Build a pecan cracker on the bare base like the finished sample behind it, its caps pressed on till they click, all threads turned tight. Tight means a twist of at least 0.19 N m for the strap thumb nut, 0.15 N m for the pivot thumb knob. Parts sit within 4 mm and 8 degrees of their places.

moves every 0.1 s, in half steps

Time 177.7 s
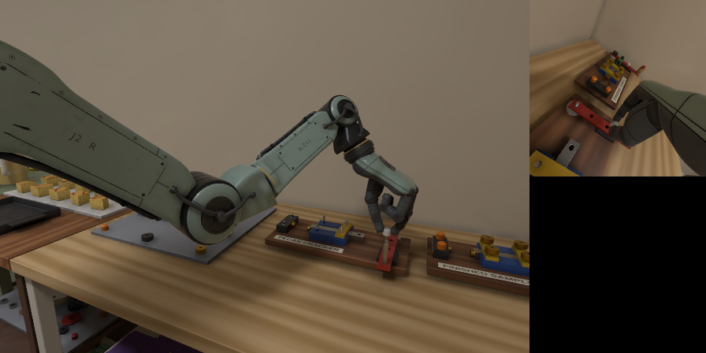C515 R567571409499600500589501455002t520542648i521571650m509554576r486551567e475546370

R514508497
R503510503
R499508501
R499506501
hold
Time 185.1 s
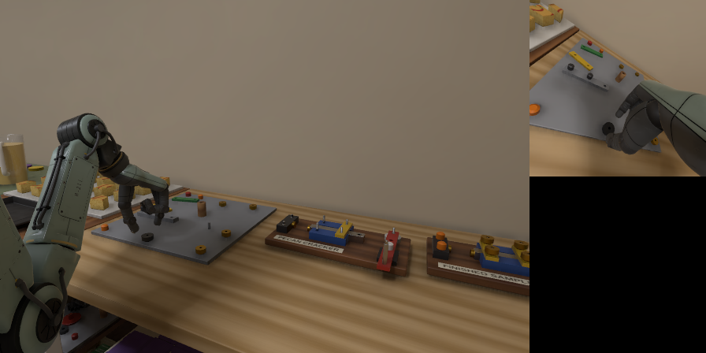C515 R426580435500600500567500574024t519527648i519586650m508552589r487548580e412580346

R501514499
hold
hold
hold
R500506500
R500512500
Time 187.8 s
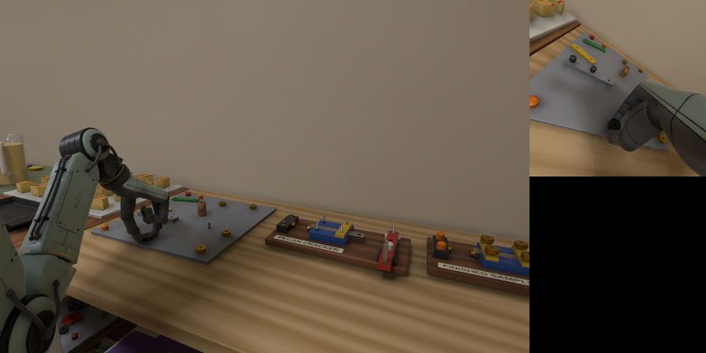C515 R426587435500600500567500574011t520534648i521576650m509552582r487548573e412581341

hold
R500498500m500500496r500501497
R500488500
R506476500m500501498r500501497
R521458501
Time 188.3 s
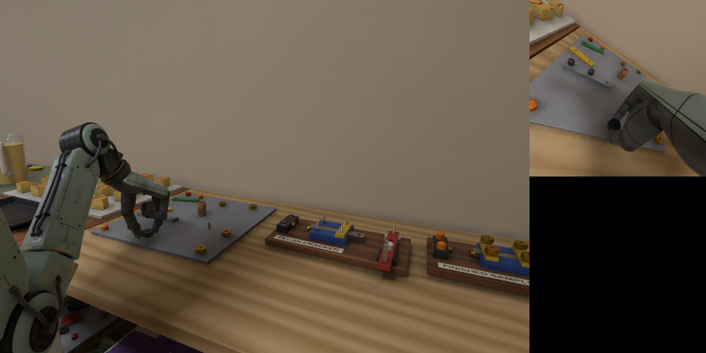C515 R427584435500600500567500574012t520534648i521576650m509552577r486550569e412581343

R540446499m500502499r500502499
R566446499
R589454498
R602470496
R606484498
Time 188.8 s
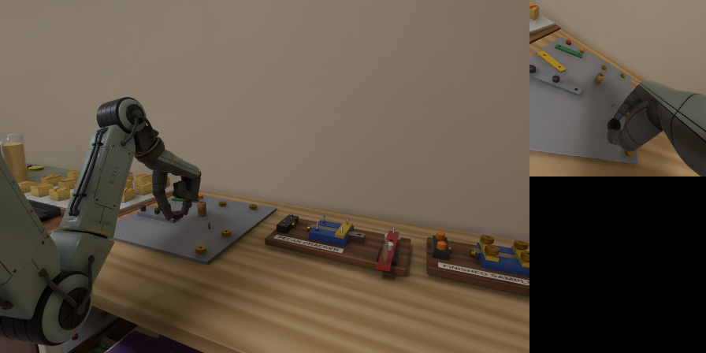C515 R449571434499600500567501574012t520534648i521576650m509554576r486552568e419578353

R609494498
R607498496
R607500496
R609500498
R609500498
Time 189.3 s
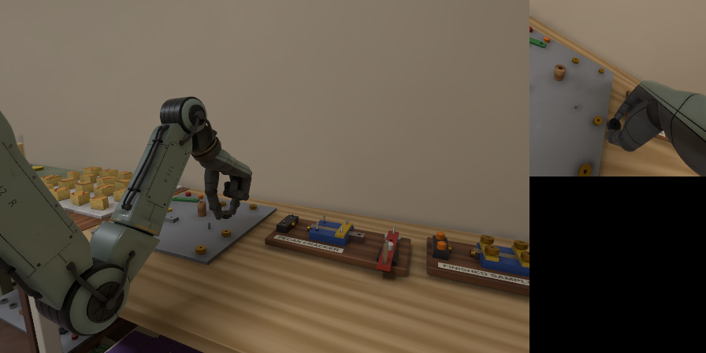C515 R480571433499600499567501574012t520534648i521576650m509554576r486552568e432575356

R606500498
R606500498
R609500498
R609500498
R608500499
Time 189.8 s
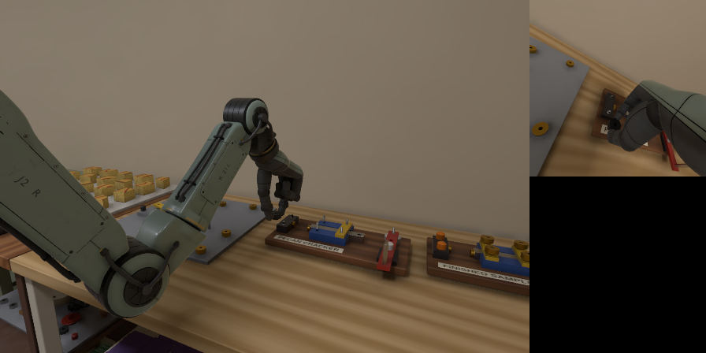C515 R510571432499600499567501574012t520534648i521576650m509554576r486552568e447569359

R606500498
R606500498
R608500499
R608500499
R608500499
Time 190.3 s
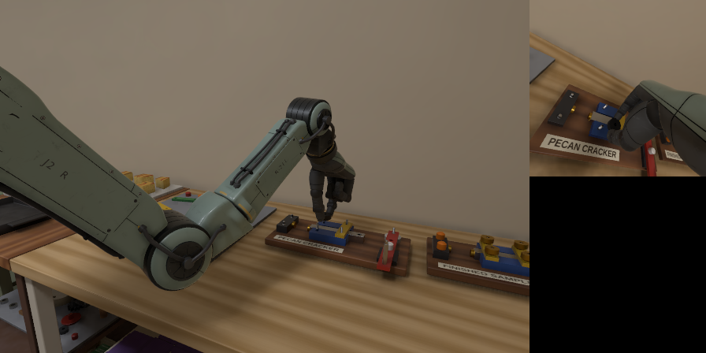C515 R540571431499600499567501574012t520534648i521576650m509554576r486552568e464560361

R608500499
R608500499
R606500501
R600498501
R591498500
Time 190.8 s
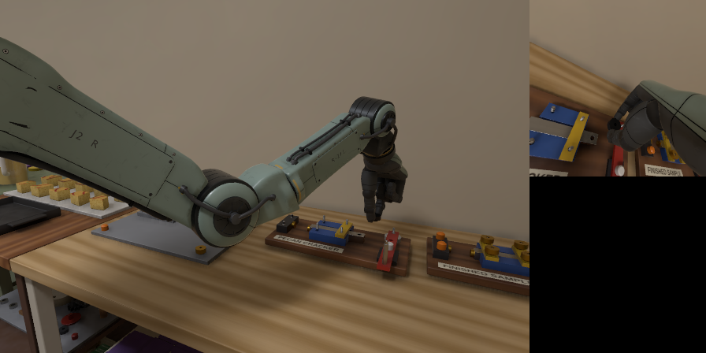C515 R569571430499600499567502574012t520534648i521576650m509554576r486552568e482543363

R572500502
R550504503
R527508503
R509512503
R500512503
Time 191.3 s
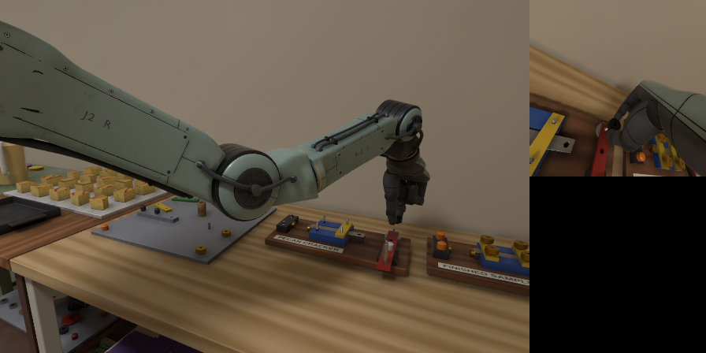C515 R579572429499600500567501574012t520534648i521576650m509554576r486552568e489533363

R497512503
hold
R499502501
hold
hold
R500504500
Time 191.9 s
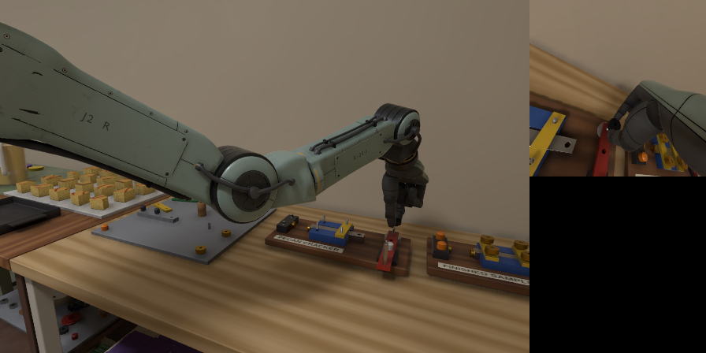C515 R579574430500600500567500574012t520534648i521576650m509554576r486552568e489534363

R500512500
R499516501
R499516501
R500512500t499513497
R500508500
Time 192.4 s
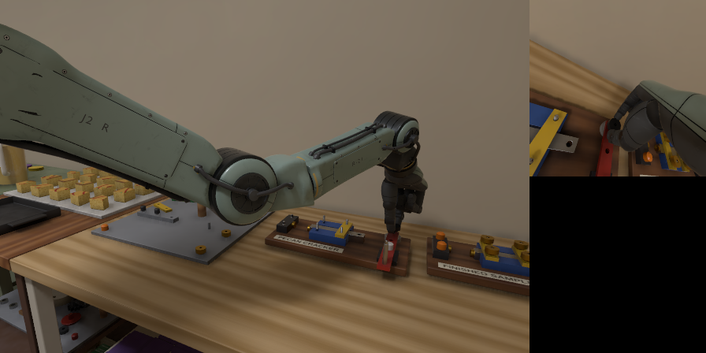C515 R579578430500600500567500574012t520534648i521576650m509554576r486552568e488535363

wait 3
Rt500511497i501490497
Rt500504499i500497499
Rt500499500i500501500
hold
Rt500499500
Ri500501500
Rt500498500i500502500
hold
hold
Ri499502500m500499505r500498505
Rm499500507r500497508
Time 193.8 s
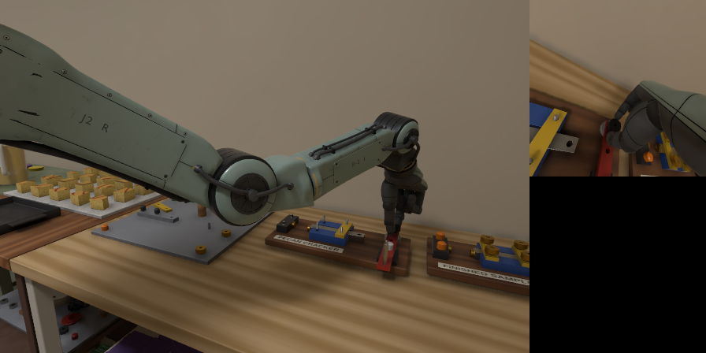C515 R579578430500600500567500574018t519530648i520580650m509553577r487551569e488535363

Rm499500507r500497508
Ri500501500m500501505r500499506
R494500503m500500503r500500504
R478502521m500500503
R464504530m500500503
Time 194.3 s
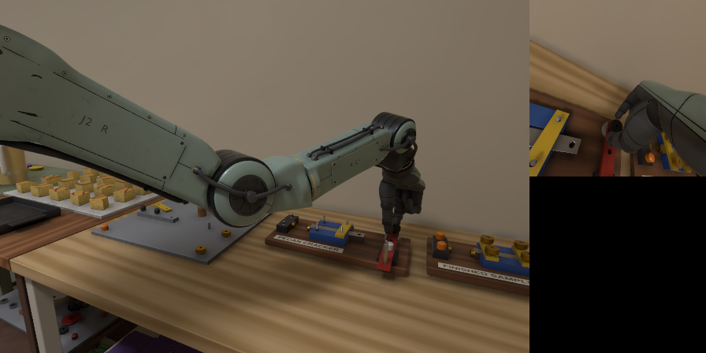C515 R577578432500600500567500574019t519530648i520582650m508553586r487549579e487536364

R481502494r500500501
R510498452m500500502
R542500449
R564502469m500499501
R543502510i500494499m500499501
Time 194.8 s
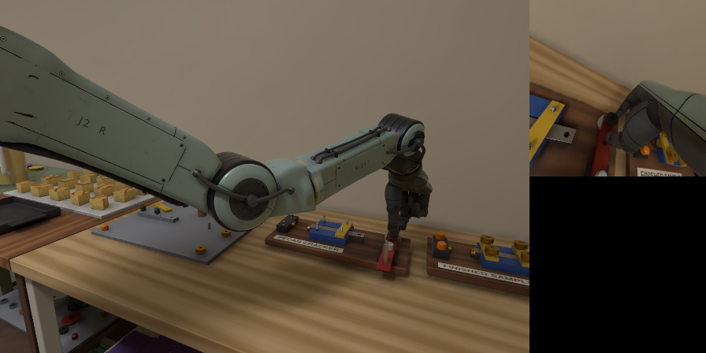C515 R582579426500600500567500574020t519529648i520584650m508553589r487549580e490535361

R505498554i500498500
R467498556
R442496533t503503500
R446498505t508509500
R483500462
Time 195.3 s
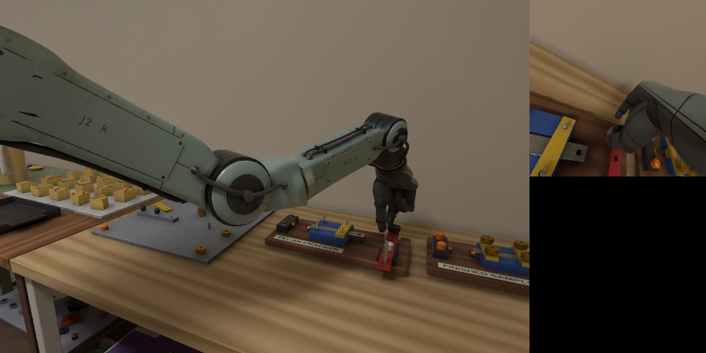C515 R574578434500600500567500574019t519529649i520582650m508552589r487549580e486538364

R522502444t501501500
R551502460501500501500t500499500
R560502482t499499500
R528500526
R489498558
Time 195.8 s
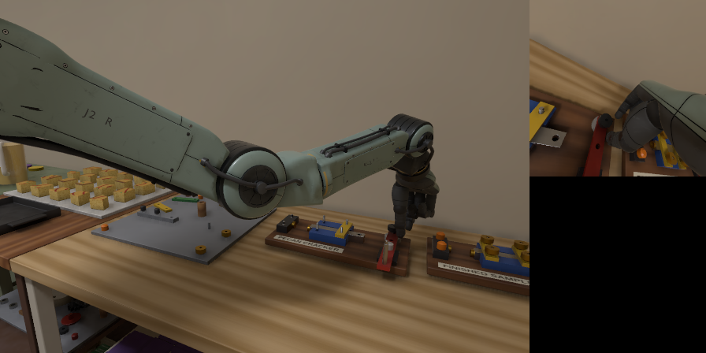C515 R583579428499600500567500574019t520530649i520582650m508552589r487549580e491531362

R455498551
R436498528t506505500
R459500489t508510500
R498500446t503504500
R535500445t500501500
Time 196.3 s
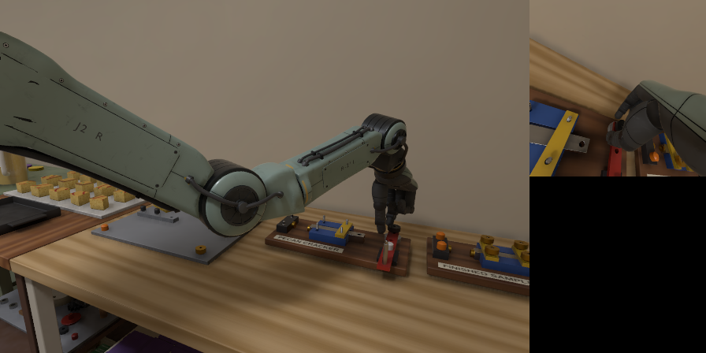C515 R575578430500600500567499574018t520531649i520584650m508552589r487549580e485540362

R561500470t499499500i499499500
R551502501i499494499
R514498543
R472498559i500499500
R443498540
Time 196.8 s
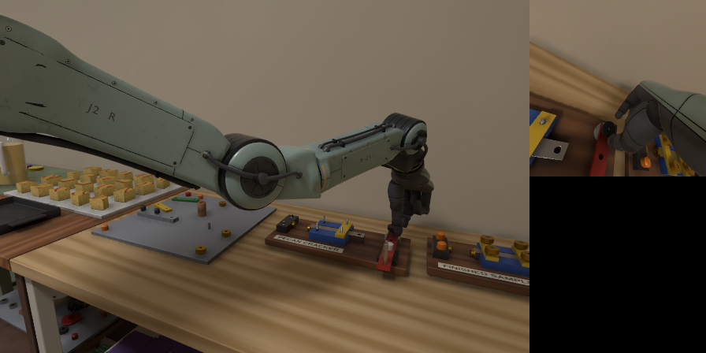C515 R582578432500600500567500574025t512524649i520582650m508552589r487549580e491530364

R440500515t508507500
R475500471t507508499
R514500444t501502500
R545500455
R563502477t499499500i500496499
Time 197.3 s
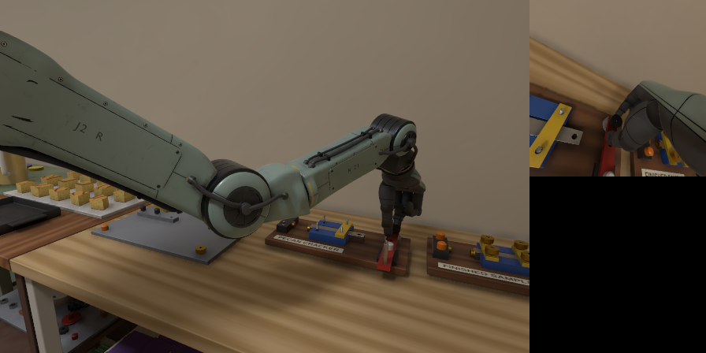C515 R579578427500600500567500574020t520531649i520586651m508552589r487549580e487538361

R536500520i500495499
R498498555i500499500
R459498555
R436500533
R449500499t509509500
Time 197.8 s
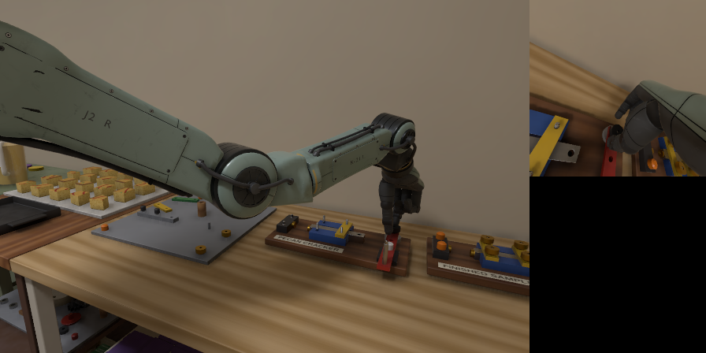C515 R576578434500600500567500574022t517526649i520582650m508552589r487549580e487535365

R488500454
R529500442t500501500
R557502463
R556502492
R521498536i500497499
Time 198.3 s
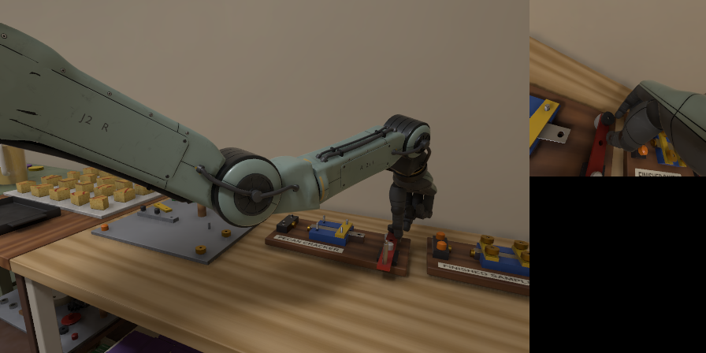C515 R583579426499600500567500574018t520530649i520583650m508552589r487549580e491533361

R479498560i500499500
R449498546
R436500522
R465500481t508508499
R507502446t502503499
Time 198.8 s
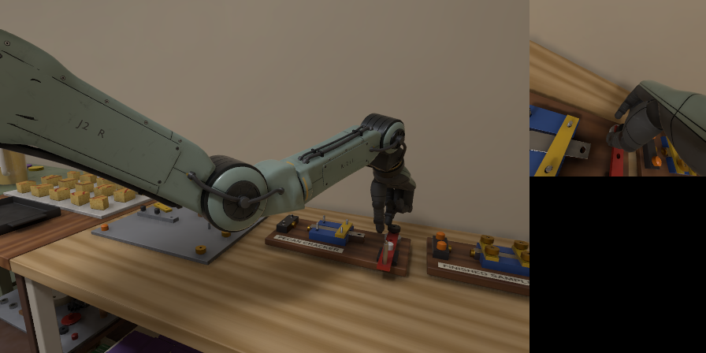C515 R574578432501600500567500574019t520530649i520582651m508552589r487549580e485539363

R542500449t500501500
R563500471t499499500
R541502511i500495498
R505500551i500499499
R468498552
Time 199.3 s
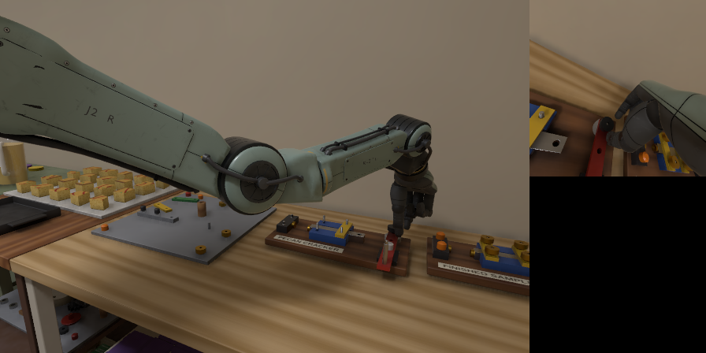C515 R583579430499600500567500574021t517528649i520582650m508552589r487549580e491530364

R447496525
R454500509t508507500
Rt505506500
Rt501502500
Rt499500500
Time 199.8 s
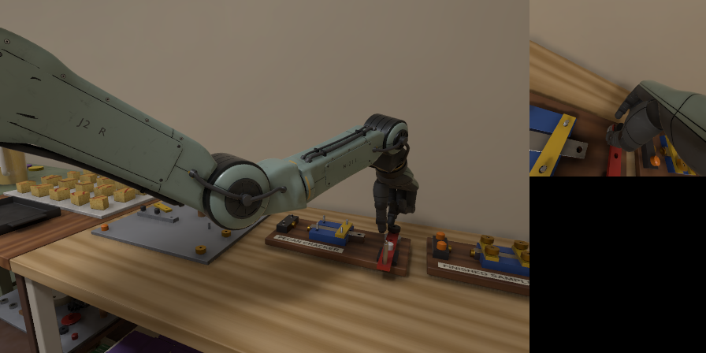C515 R575579433500600500567500574017t521531649i520582650m508552589r487549580e486537364

hold
R498498482
R500498459
R521500457
R553502470
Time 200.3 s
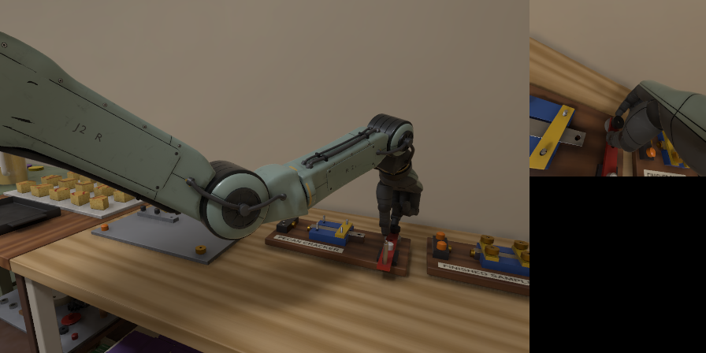C515 R577578428500600501567499574021t520530649i520588650m508552589r487549580e486539361

R552502497i500493500
R518500539
R478498559i500499500
R446498543
R436500519t507506500i499501500
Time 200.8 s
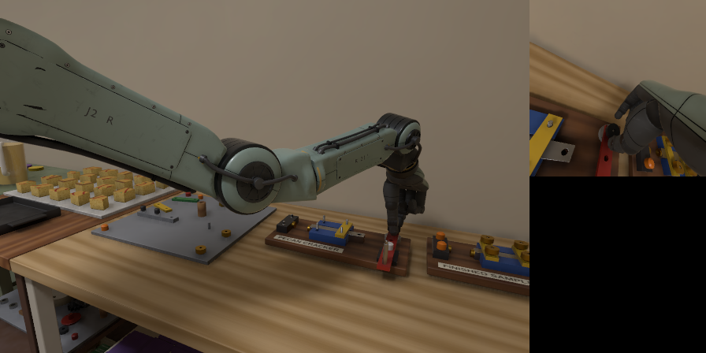C515 R578578433500600500567500574025t515523649i520582650m508552589r487549580e488534365

R469500477t507508499
R511502444t502502500
R545502452t499500500
R563502474t499499500
R537500516i500495499
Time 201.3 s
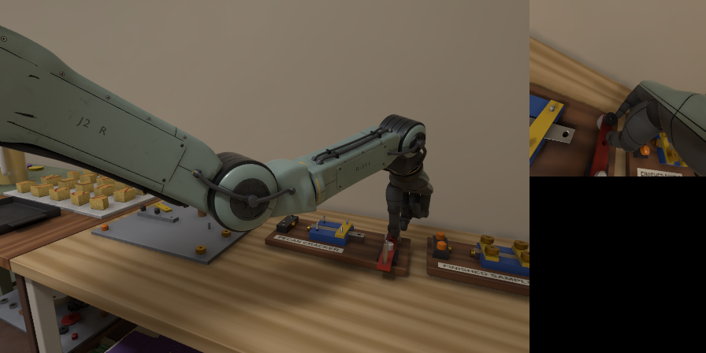C515 R582579426500600500567500574019t520530649i520584651m508552589r487549580e490535361

R501498555i500498499
R464498556i500499500
R439498533
R446500502t508509500
R484500458t504506500
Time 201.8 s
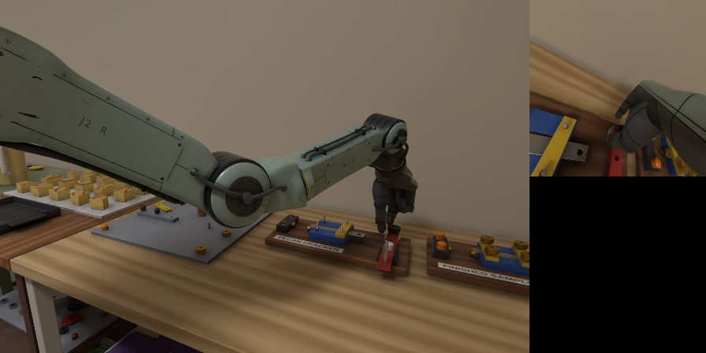C515 R574578434500600500567500574020t519529649i520582650m508552589r487549580e485538364

R525500444t501501500
R555502461t499500500
R559502487t499499500i500495499
R525500532
R484498559
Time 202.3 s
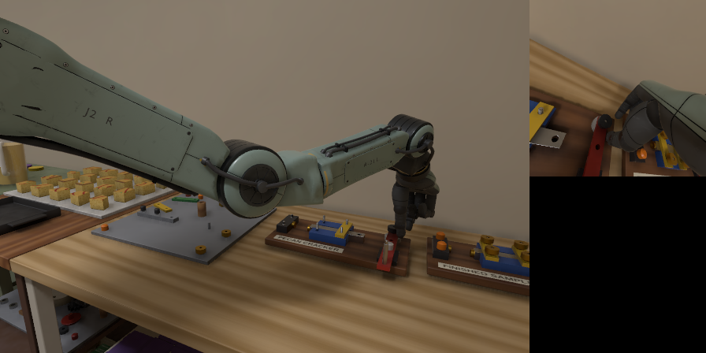C515 R584579427499600500567500574018t520530649i520582650m508552589r487549580e492531363

R451498547
R434500526
R461500486t508509499
R501500446t503503500
R539500446t500501500
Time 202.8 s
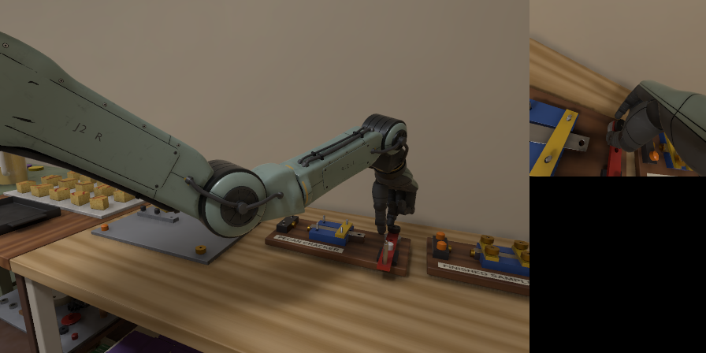C515 R575578429500600500567499574019t521531649i520584650m508552589r487549580e485540362

R564502469t499499500
R547502505
R507498548
R468498558
R442498539
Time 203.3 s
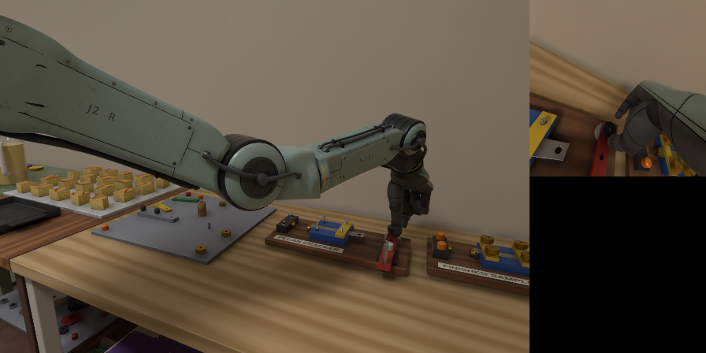C515 R581579432500600500567500574025t513523649i520582650m508552589r487549580e490531364

R441500511t508508500
R478500465t505507500
R516502444t501502500
R549500459t499500500
R563502479t499499500
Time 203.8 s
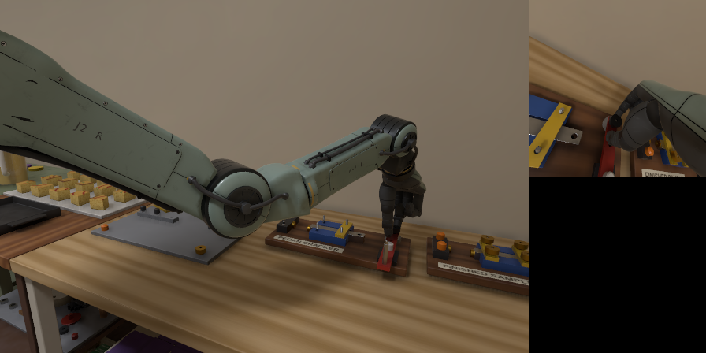C515 R579579427500600500567500574019t520531649i520586651m508552589r487549580e488537361

R532500524i500496499
R492498555i500499500
R458498551
R436500531
R453500495t509509499
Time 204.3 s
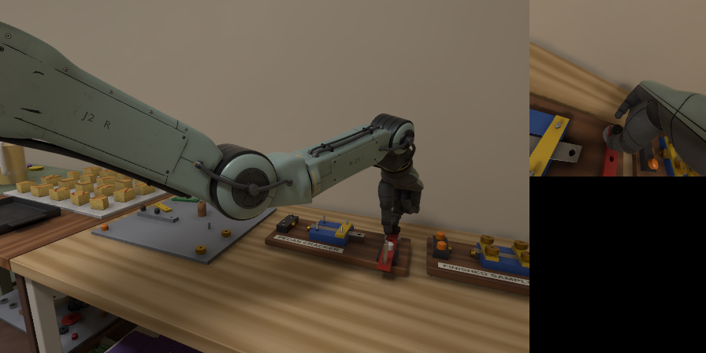C515 R576579434500600500567500574022t518527649i520582650m508552589r487549580e487536365

R493500452t503504499
R532500445t500501500
R558500467
R554502495t499499500
R518500539
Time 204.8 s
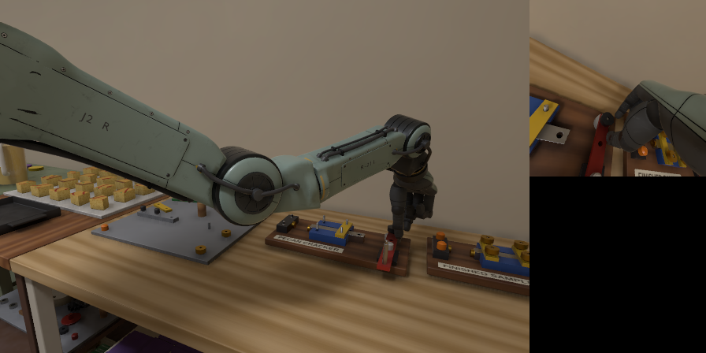C515 R583579426499600500567500574018t520530649i520583650m508552589r487549580e491533361

R477498560
R446498543
R437500518t508507500
R468500476t507509500
R508500447t502503500
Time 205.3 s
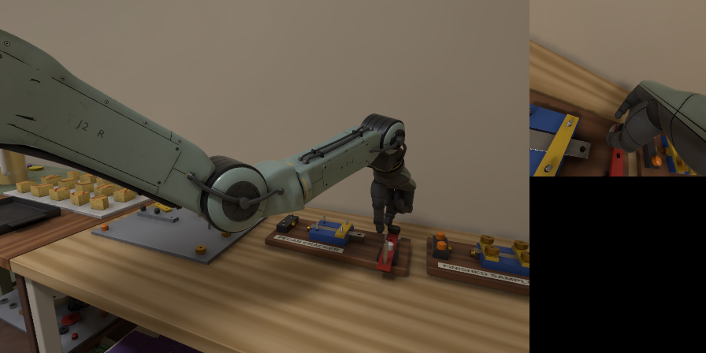C515 R574579432501600500567500574018t520530649i520582650m508552589r487549580e485539363

R540500460t499500500
R550502484
R532500497t499499500
R511498500
R499498501
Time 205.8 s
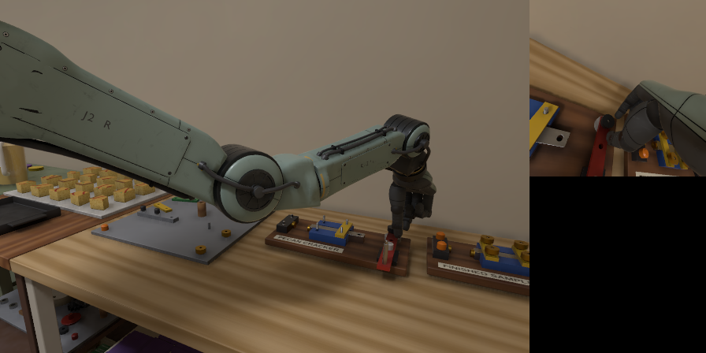C515 R582579427500600500567500574018t520530649i520583650m508552589r487549580e490533361

hold
R499500507
R501500528
R495500547
R466500539
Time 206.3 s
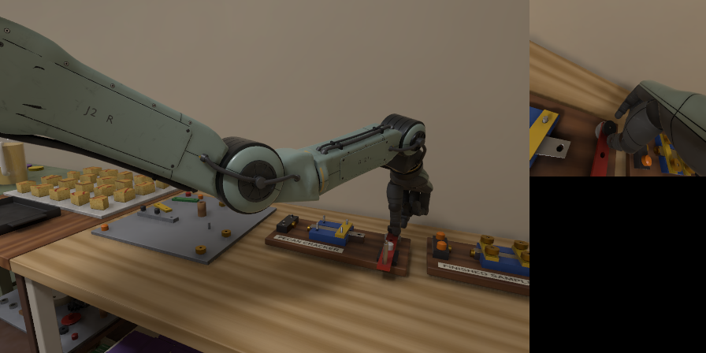C515 R582579431500600500567500574025t515523649i520582650m508552589r487549580e491530364

R440500523t506507500
R460502487t507510499
R497500448t502504500
R535500445t500501500
R560500468t499499500
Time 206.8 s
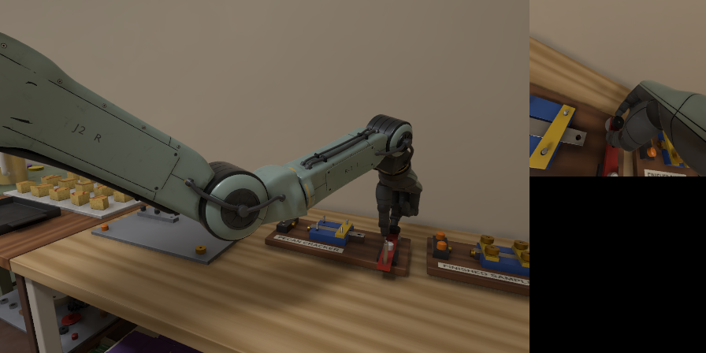C515 R577579428500600501567499574020t521531649i520587651m508552589r487549580e486539361

R551500501
R514498543
R472498559
R443498540
R437500515t508507500
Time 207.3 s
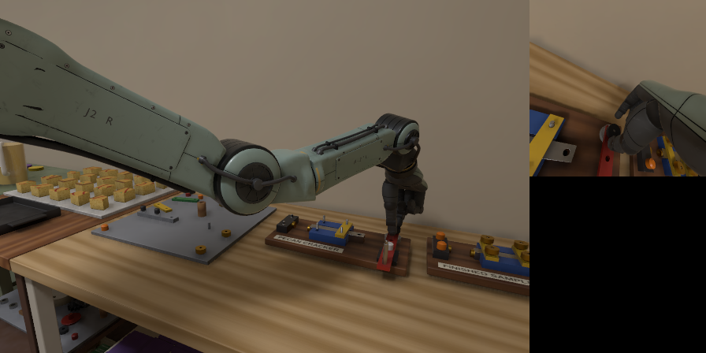C515 R578579433500600500567500574025t515524649i520582650m508552589r487549580e488534365

R474502473t506508500
R514502444t501502500
R546500453
R563500477t499499500
R536500520
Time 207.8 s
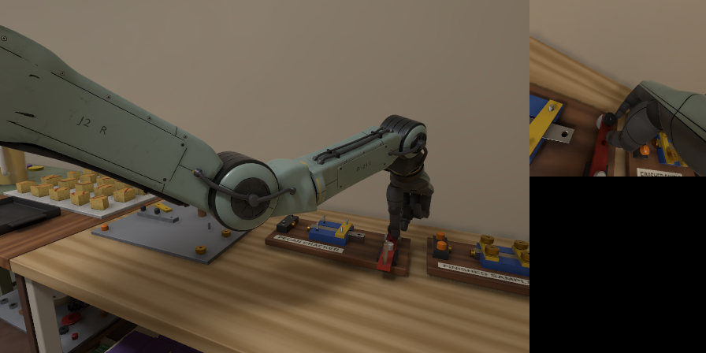C515 R582579426500600500567500574018t520530649i520583650m508552589r487549580e490534361

R498498555
R458500554
R435500532
R449500499t509508500
R490500455t504505499
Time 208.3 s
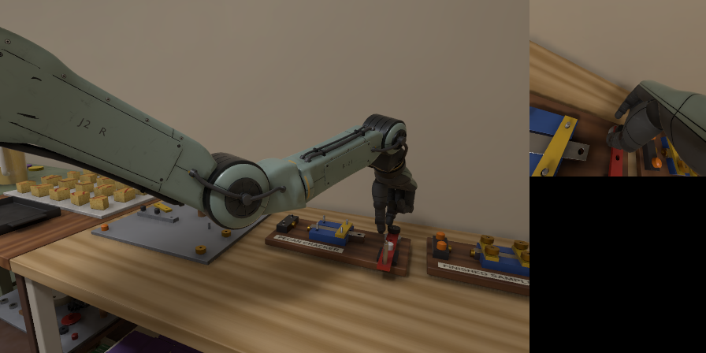C515 R574579433500600500567500574019t519529649i520582650m508552589r487549580e485538364

R529500445t501501500
R555500464t499500500
R555502491t499499500
R521500536
R479498560
